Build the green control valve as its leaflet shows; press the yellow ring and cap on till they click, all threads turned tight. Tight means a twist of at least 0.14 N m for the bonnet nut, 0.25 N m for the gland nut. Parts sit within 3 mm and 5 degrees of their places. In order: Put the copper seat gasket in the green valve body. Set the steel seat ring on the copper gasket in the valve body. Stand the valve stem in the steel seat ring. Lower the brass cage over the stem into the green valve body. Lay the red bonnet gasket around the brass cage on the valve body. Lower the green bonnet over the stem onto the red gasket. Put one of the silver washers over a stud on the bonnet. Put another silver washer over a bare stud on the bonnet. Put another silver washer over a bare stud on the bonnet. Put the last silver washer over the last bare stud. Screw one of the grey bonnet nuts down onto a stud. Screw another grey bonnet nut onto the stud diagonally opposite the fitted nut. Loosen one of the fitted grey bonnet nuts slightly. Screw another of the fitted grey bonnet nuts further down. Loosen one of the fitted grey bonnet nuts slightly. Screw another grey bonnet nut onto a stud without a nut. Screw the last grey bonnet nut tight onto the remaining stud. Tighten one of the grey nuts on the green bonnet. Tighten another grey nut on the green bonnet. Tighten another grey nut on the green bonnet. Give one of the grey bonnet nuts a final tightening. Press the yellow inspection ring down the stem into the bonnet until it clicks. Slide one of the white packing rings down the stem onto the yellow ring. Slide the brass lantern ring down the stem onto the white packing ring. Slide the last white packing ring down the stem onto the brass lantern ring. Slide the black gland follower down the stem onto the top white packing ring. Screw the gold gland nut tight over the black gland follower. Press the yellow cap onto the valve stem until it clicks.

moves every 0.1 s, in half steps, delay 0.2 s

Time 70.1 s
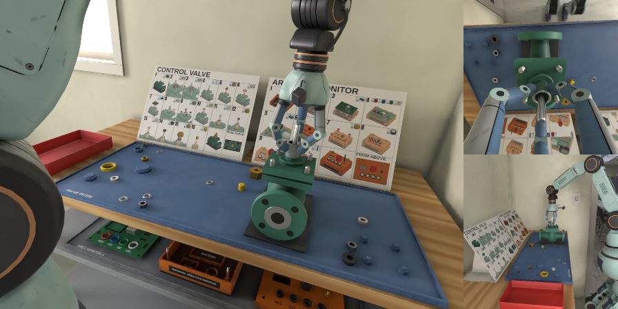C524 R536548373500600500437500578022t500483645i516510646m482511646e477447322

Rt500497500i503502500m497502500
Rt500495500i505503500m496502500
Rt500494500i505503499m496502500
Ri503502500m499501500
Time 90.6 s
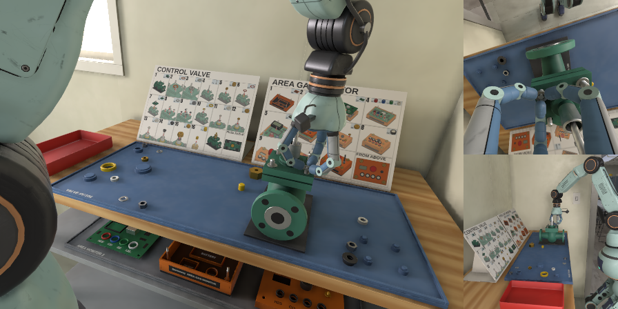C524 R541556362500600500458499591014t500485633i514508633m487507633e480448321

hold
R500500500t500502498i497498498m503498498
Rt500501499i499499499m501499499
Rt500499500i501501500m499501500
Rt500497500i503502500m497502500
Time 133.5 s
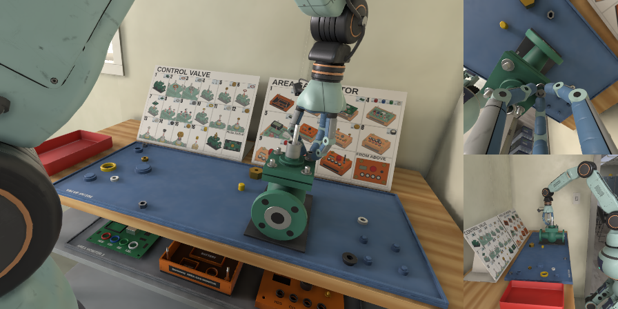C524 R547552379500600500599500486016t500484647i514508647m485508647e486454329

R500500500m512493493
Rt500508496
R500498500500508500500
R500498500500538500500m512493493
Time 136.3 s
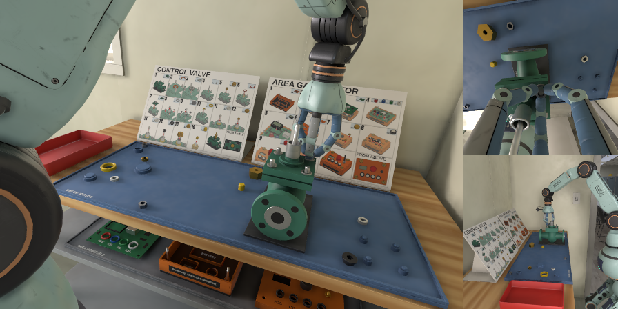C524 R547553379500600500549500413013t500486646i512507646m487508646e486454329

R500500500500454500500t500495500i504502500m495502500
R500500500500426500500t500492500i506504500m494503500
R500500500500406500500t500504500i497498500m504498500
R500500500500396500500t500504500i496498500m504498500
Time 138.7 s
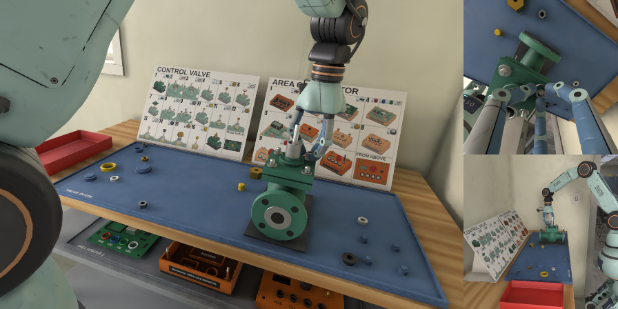C524 R547553379500600500597500475018t500483647i514508647m484509647e486454329

Rt500509495i488493492m515492492
Rt500509495
Rm513493493
R500498500500506500500
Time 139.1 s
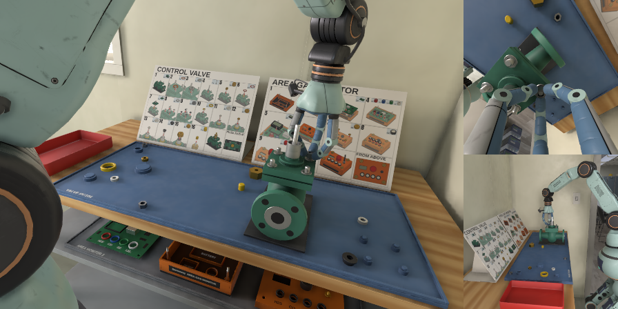C524 R547553379500600500600500495013t500486646i512506646m487508646e486454329

R500498500500538500500
R500498500500572500500
R500498500500592500500
R500498500500602500500
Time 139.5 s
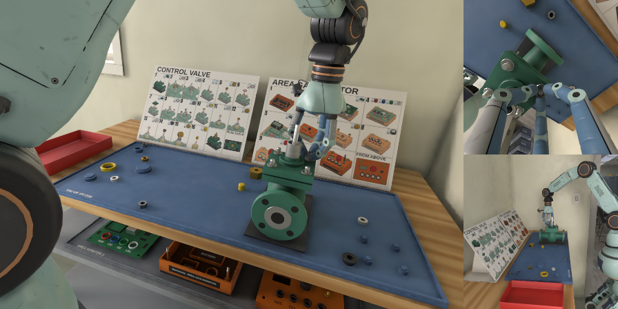C524 R547553379500600500599500483012t500486646i512506646m487508646e486454329

R500498500500600500500
R498498501500588500500t500506497i491496495m509494495
R498498501500558500500t500502499i497499498m503498498
Rt500499500i501500500m499500500
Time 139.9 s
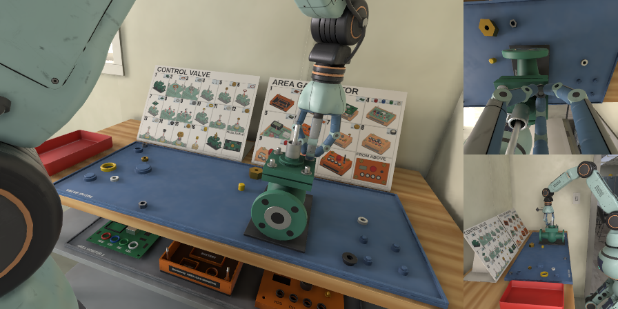C524 R547553379500600500556500417012t500486646i512506646m487508646e486454329

R500498500500484500500t500497500i502501500m497501500
R500500500500454500500t500495500i504502500m496502500
R500500500500426500500t500493500i506504500m494503500
R500500500500406500500t500503501i497499501m503498501
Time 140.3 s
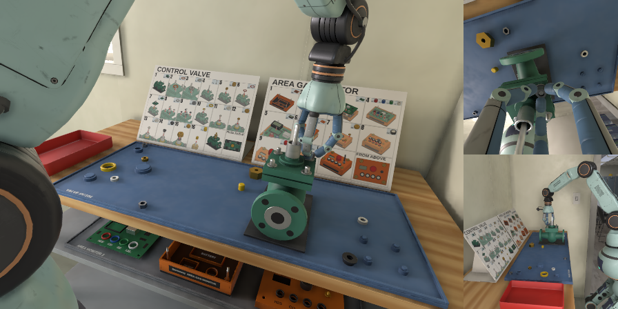C524 R547553379500600501550500414017t500484646i514508646m485509646e486454329

R500500500500396500500t500503501i497499501m503498501
R500500500500398500500i496498500
R500500500500428500500t500503500i497498499m502499499
R500500500500464500500t500504498i494497497m507496497
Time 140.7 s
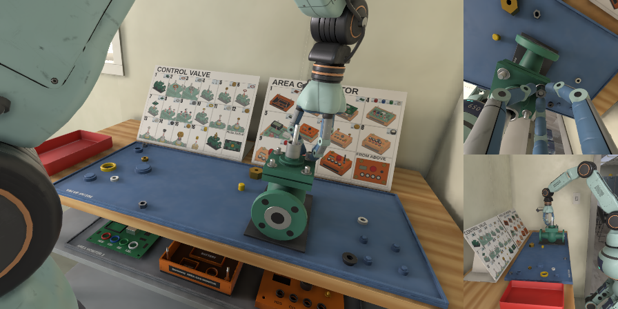C524 R547553379500600500594500467018t500483647i515508647m484509647e486454329

R500500500500518500500t500508496i490494495m511494494
R500500500500566500500
R500500500500592500500t500506497
R500500500500602500500t500507497i491495495m510494495
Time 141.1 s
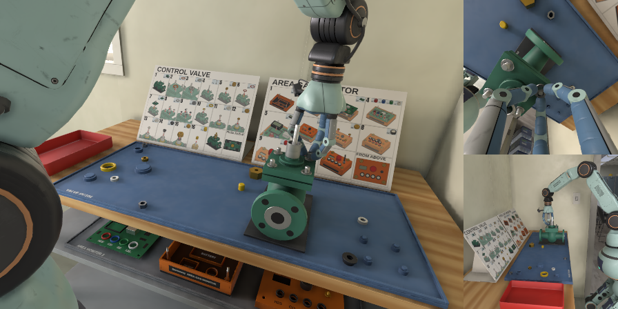C524 R547553379500600500597500476013t500485646i512507646m486508646e486454329

R500498500500598500500t500508496i489494494m511493494
R498498501500588500500t500506497i491495495m509494495
R498500501500558500500t500502499i497498499m503498499
Rt500499500i501500500m499501500
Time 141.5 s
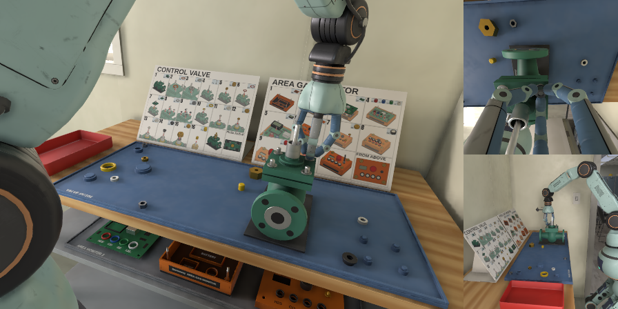C524 R547553379500600500556500417013t500486646i512507646m487508646e486454329

R498500501500484500500t500496500i503502500m497502500
R498500501500454500500t500495500i504502500m495502500
R500500500500426500500t500494501i506504500m494502500
R500500500500404500500t500503501i497499501m503497501
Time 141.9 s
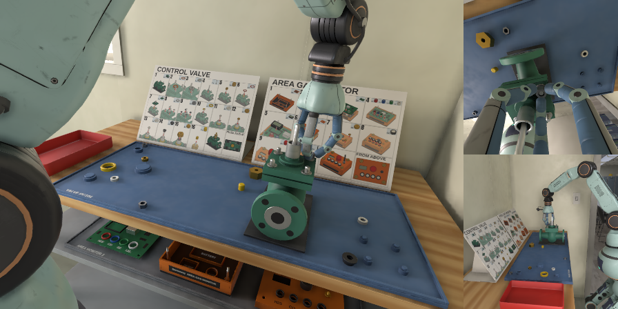C524 R547553379500600500550500413018t500483646i515508646m485510646e486454329

R500500500500394500500t500504500i496498500m504498500
R500500500500400500500t500505500m505498500
R500500500500428500500t500503500m502499499
R500500500500464500500t500503498i495497497m506497497
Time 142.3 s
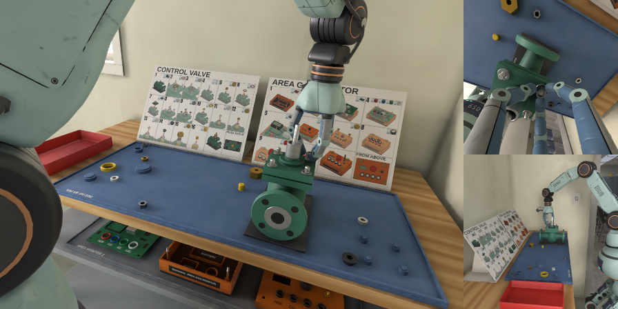C524 R547553379500600500594500467018t500484646i514508647m484509647e486454329

R500500500500518500500t500507496i490494495m511494494
R502500499500566500500
R500498500500592500500i492496496
R500498500500600500500t500507497i491496495m510494495
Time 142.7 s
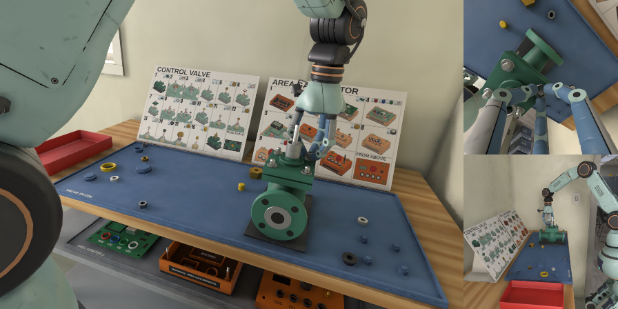C524 R547553379500600500597500475013t500486646i512507646m486508646e486454329

R500498500500600500500i489495494m511493494
R500498500500588500500t500506497i491496495m509494495
R498498501500556500500t500502499i497498499m503498499
R498498501500520500500t500499500i501500500m499501500
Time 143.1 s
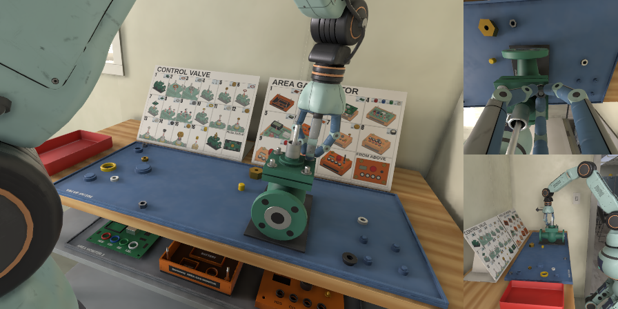C524 R547553379500600500555500417013t500486646i512507646m486508646e486454329

R500498500500484500500t500496500i503501500m497502500
R500500500500454500500t500495500i504502500m496502500
R500500500500426500500t500494500i506504500m495503500
R499500498500406500500t500503501i497499500m503498500
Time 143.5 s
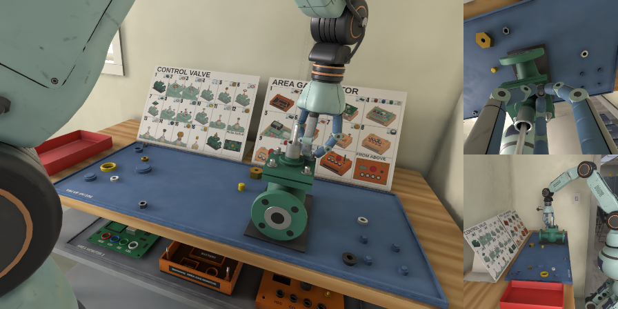C524 R547553379500600500550500414018t500483646i515508646m484509646e486454329

R500500500500396500500t500503501i496499500m504498500
R500500500500400500500t500504500i496498500
R500500500500426500500t500505500i496498500
R500500500500458500500t500501500i499499500
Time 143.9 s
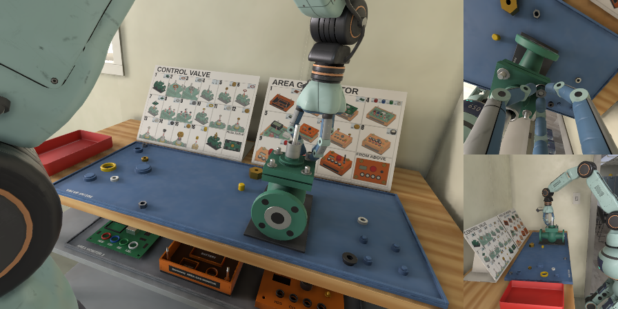C524 R547553379500600500591500458019t500483647i515509646m484509647e486454329

R500500500500482500500t500504498i495497497m506496497
Rt500508496i490494494m511493494
Rt500510495i488493493m513492493
R500500500
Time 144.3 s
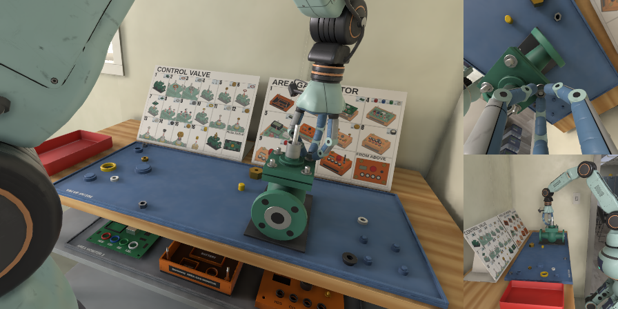C524 R547553379501600500600499495014t500485646i512507646m486508646e486454329

R500500500500506500500
R500500500500538500500
R500500500500572500500
R500500500500592500500
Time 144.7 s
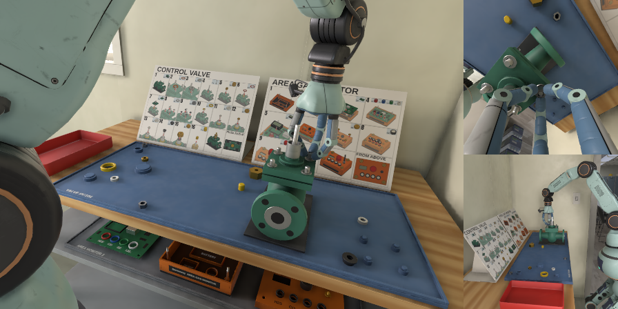C524 R547553379500600500599500489012t500486646i512507646m487508646e486454329

R500498500500600500500
R500498500500598500500
R498500501500588500500t500507496i492496495m509495495
R498500501500556500500t500502499i497498499m503498499
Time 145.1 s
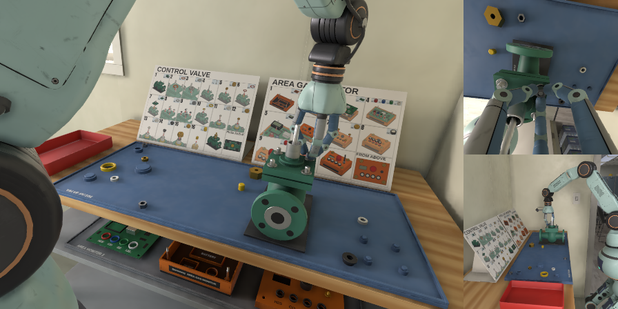C524 R547553379500600500569500427012t500486646i512507646m487508646e486454329

Rt500499500i501500500m499500500
R500500500500484500500t500496500i502501500m497501500
R500500500500454500500t500495500i504502500m495502500
R500500500500426500500t500493500i506504500m493503500
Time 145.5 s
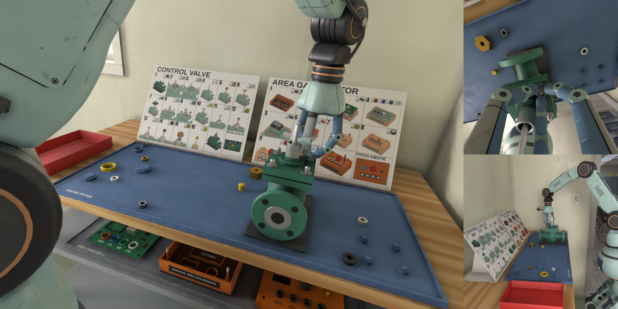C524 R547553379500600500541500409015t500485646i513507646m487509646e486454329

R500500500500406500500t500503501i497499501m503498501
R500500500500396500500t500503501i497499501m503498501
R500500500500400500500t500504500i496498500
R500500500500428500500t500505500i495497500m505497500
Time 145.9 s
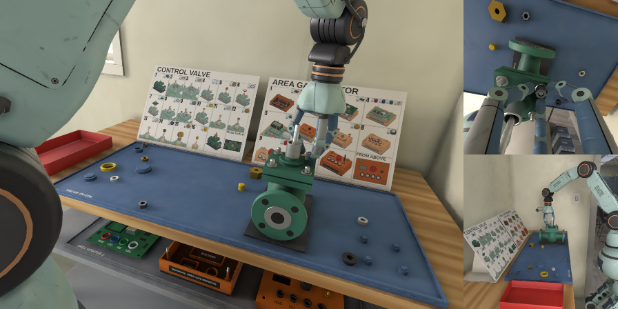C524 R547553379500600500586500449021t500482647i516509647m483510647e486454329

R500500500501464502500t500504498i495497497m506497497
R500500500501518502500t500507496i491494494m510494494
R500500500500566500500t500510494i487492491m514492491
R500498500499592498500i488493493
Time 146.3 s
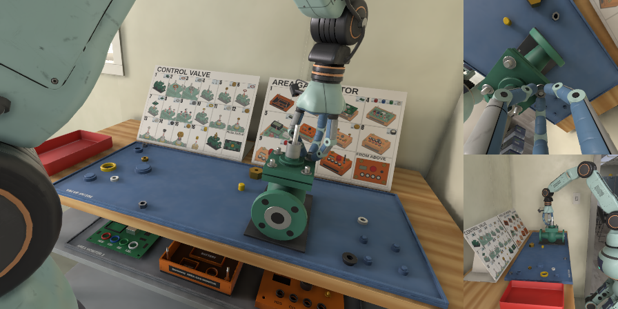C524 R547553379500600500599500489014t500485646i513507647m486508647e486454329

R500498500499602498500t500509496
R498498501500598500500m512493493
R498498501500590500500t500507497i491495495m509494495
R500498500500556500500t500502499i497498498m503498498
